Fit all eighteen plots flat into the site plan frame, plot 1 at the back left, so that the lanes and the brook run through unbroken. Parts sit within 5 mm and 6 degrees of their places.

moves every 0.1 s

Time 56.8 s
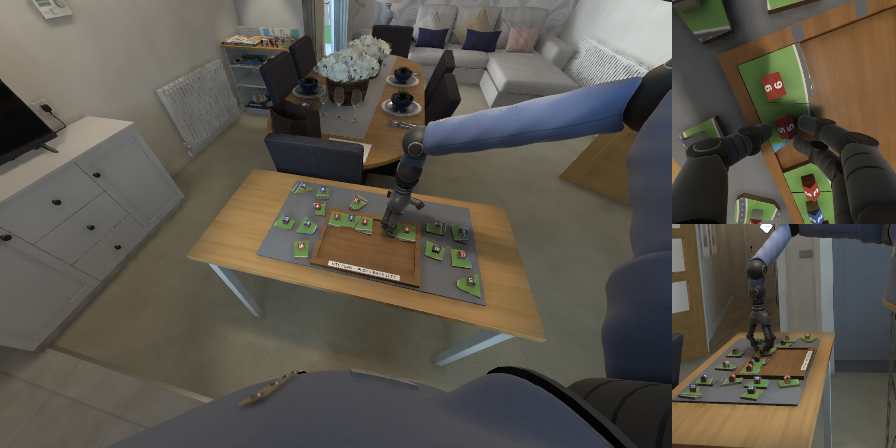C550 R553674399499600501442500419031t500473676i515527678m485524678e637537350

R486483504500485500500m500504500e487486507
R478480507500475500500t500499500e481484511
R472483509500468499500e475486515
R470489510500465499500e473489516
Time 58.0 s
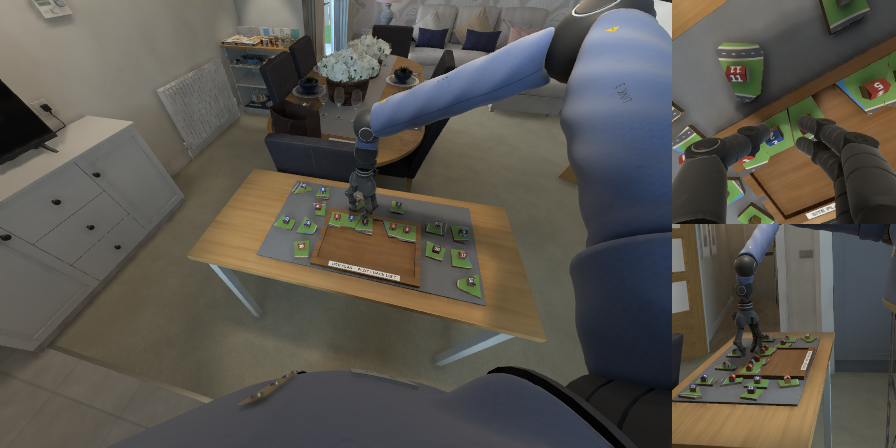C550 R519667411499600499574500433033t500471676i515527678m485527678e601522367

R469498510501463500500
R469498509501463500500e472507510
R469498510500463501500e475509509
R470499510500463501500e473510509
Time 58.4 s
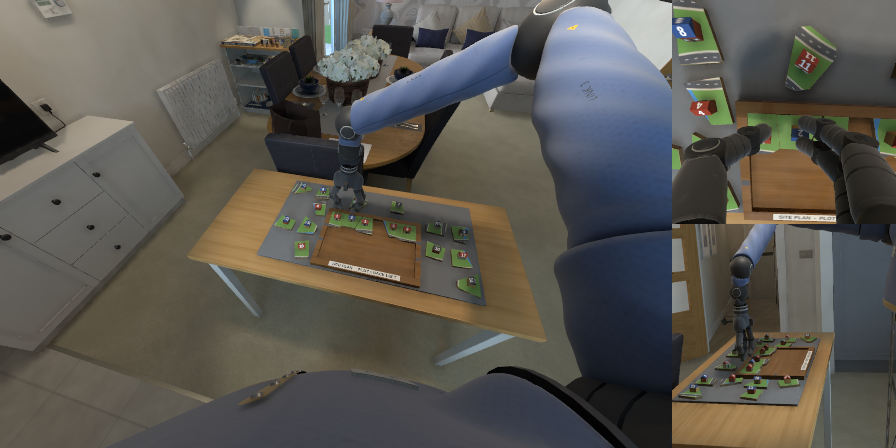C550 R506667416500600499598500481033t500471676i515527678m485527678e588522370

R469498510501463500500e474510508
R469499509501463500500
R468499509501463500500
R468498510501464501500e467500505
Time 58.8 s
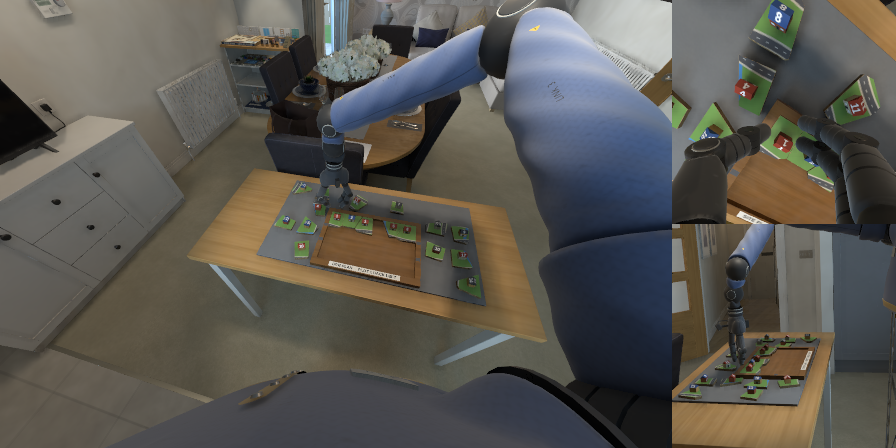C550 R493667420500600500594500535033t500471676i515527678m485527678e575522373

R469498510501464500500e472508505
R470499510501464500500
R472500509500467500500
R476501507500471501500
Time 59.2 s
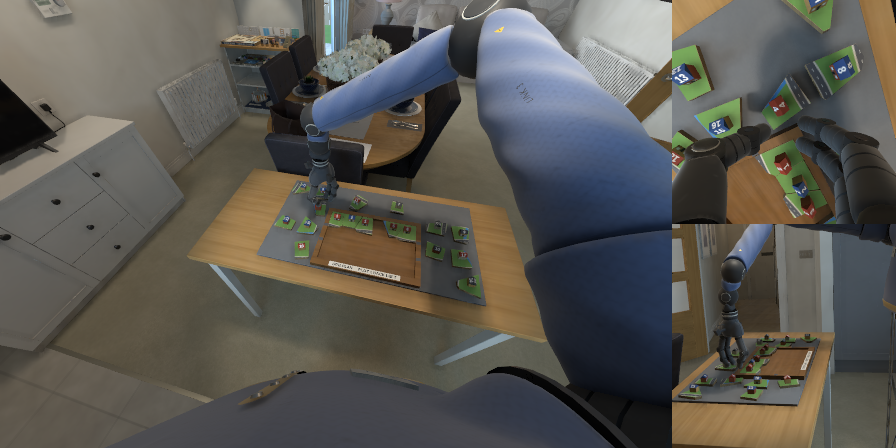C550 R483667424500600500570500572033t500471676i515527678m485527678e562522375

R482504505501479501500
R489507503501486500500
R494507501501493500500
R498506499
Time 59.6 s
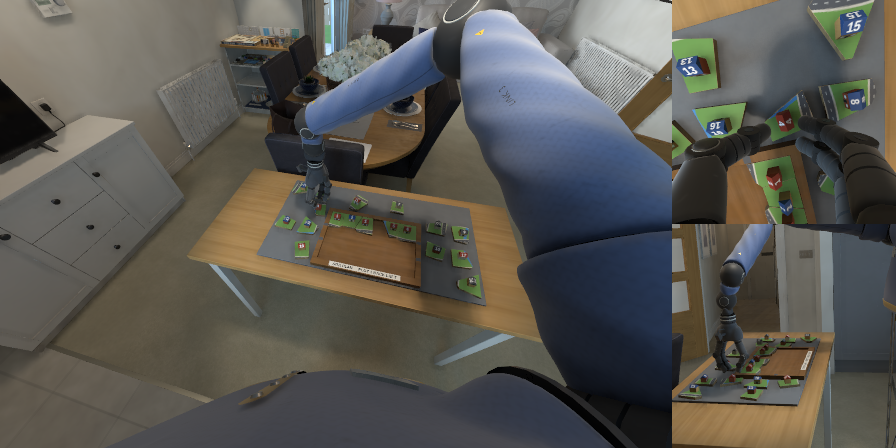C550 R477670426500600500551500586033t500471676i515527678m485527678e555523375

R499503499
R499500499500500500500
hold
hold
R499504499
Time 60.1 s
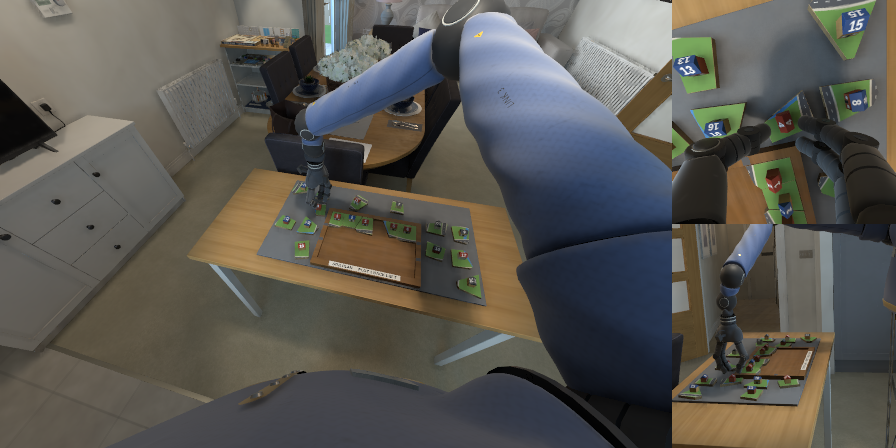C550 R477671426500600500551500586033t500471676i515527678m485527678e555523375

R500509499
R500513499
R499512499
R499509499
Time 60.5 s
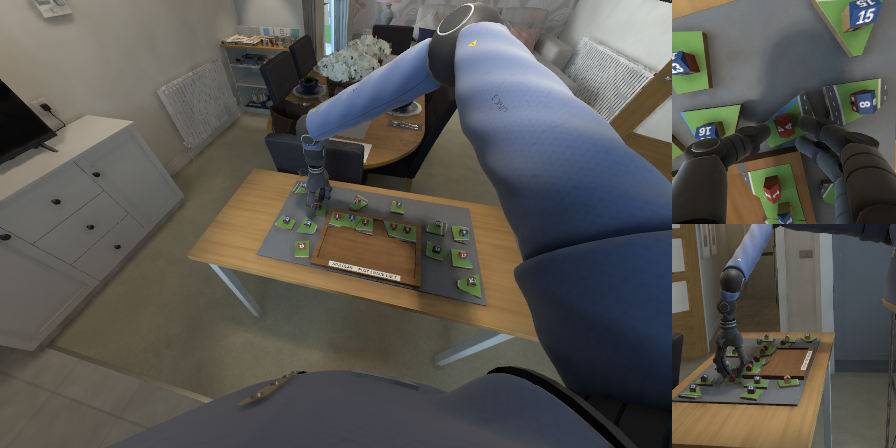C550 R477676426500600500551500586033t500471676i515527678m485527678e554527376

R499505499
hold
hold
hold
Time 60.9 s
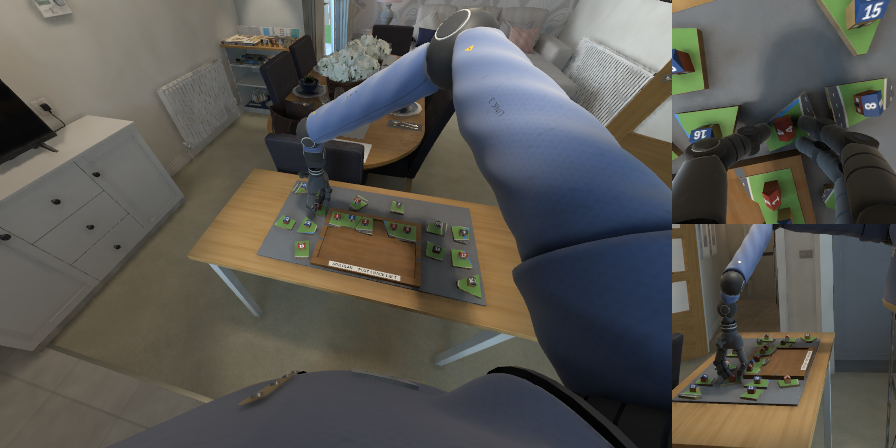C550 R477677426500600500551500586033t500471676i515527678m485527678e554528376

R499499499t500504500i500494500m500496500
R499500499
Rt500504500m500496500
Rt500504500i500495499m500496500
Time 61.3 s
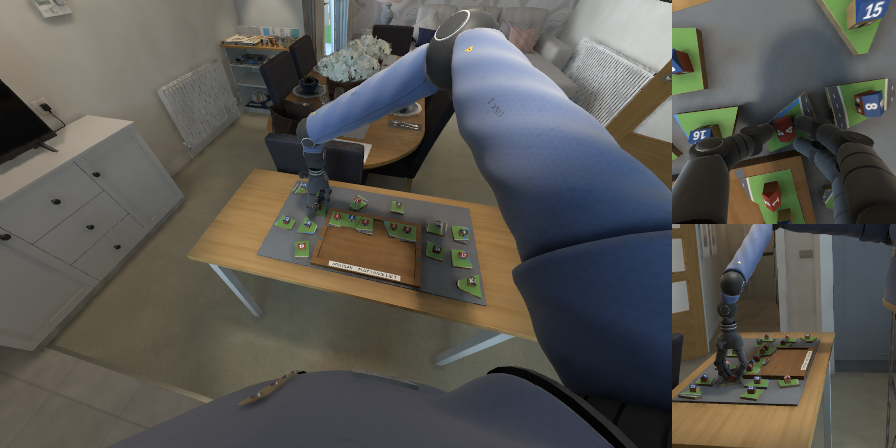C550 R477678426500600500551500586025t500476676i515522678m485523678e554528376

Rt500504500m500496500
Rt500504500i500497500m500496500
Rt500504499i500497499m500497499
R499498499t500512495i500489496m500491497
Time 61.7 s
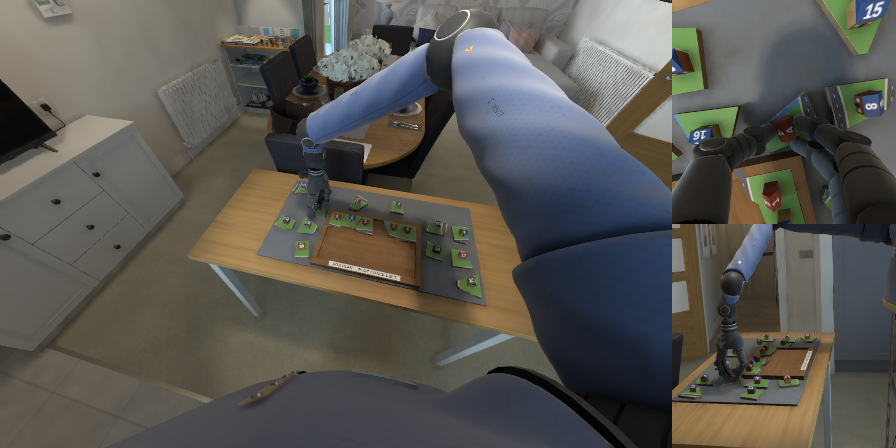C550 R477678426500600500551500586018t500479676i515520678m485519677e554528376

R499493499t500520491i500483493m500486494
R500487499t500516493i500484494m500489496
R502480498500503500500i500482494m500494498
R504475497500507500500t500510496i500484494m500499500
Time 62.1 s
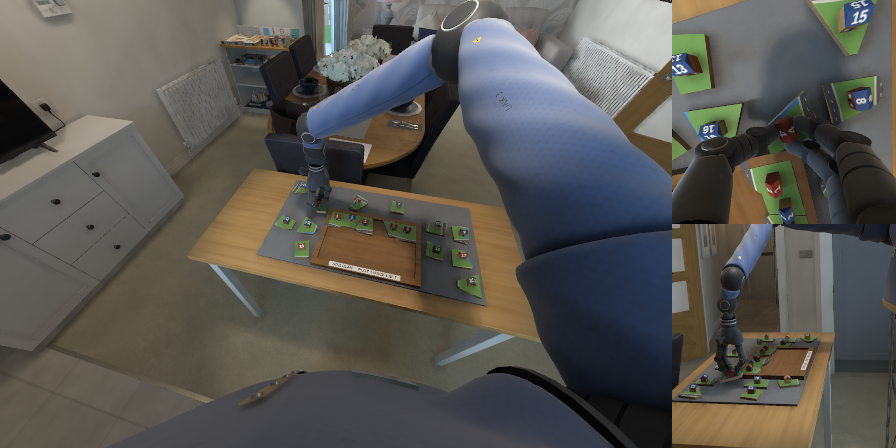C550 R478672426500600501553500585010t500483674i515519678m485512675e556525375

R510474494500516500500t500506498i500487496m500502501
R517478492500525500500t500505499i500488496m500502501
R522486490500532500500
R524494489499535499500t500507498
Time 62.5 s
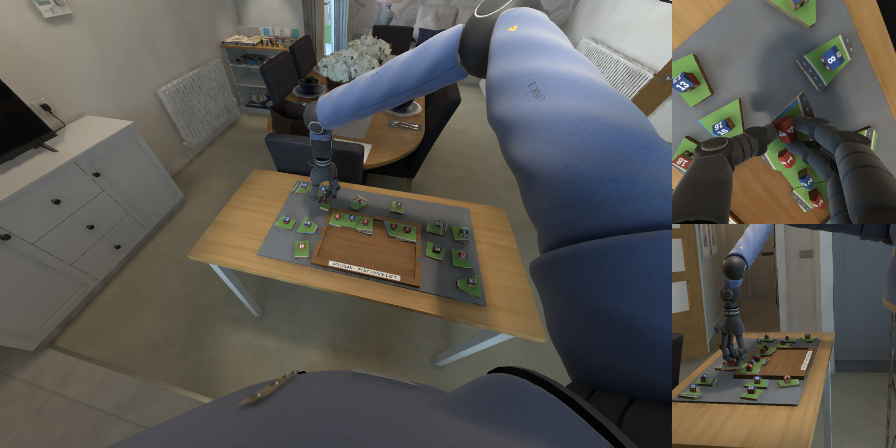C550 R486665423500600501581500558012t500481676i515519678m485513676e567522374

R525498488499537499500t500509497i500487496m500498500
R524498489499537499500i500488496m500499500
R524499488499537499500t500507498i500490497
R524499488499537499500t500506498i500491497m500501500
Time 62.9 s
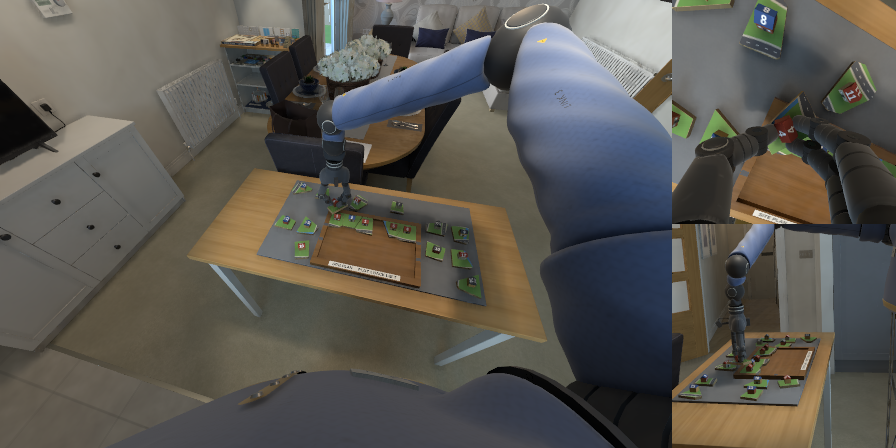C550 R496665418500600500600500508012t500482676i515519678m485513676e580527373

R524499488500536500500t500504498e528512496
R525499488500536500500t500503499i500492498m500502501
R525499489499537499500
R525499488499537499500i500491497
